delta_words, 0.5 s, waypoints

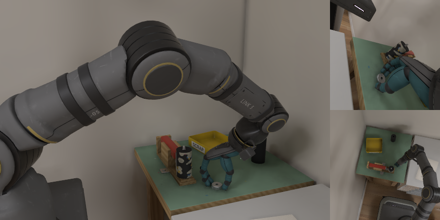R 116 375 658, 0 100 0, -80 0 60, 28, tips 13 19 104, 20 59 105, 5 59 105. Base. Camera 388, -1 28 96, 100 2 0

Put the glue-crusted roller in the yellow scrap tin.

R left 11 up 104 away 6 cw 25 open 18t500492500i500509500m500510500
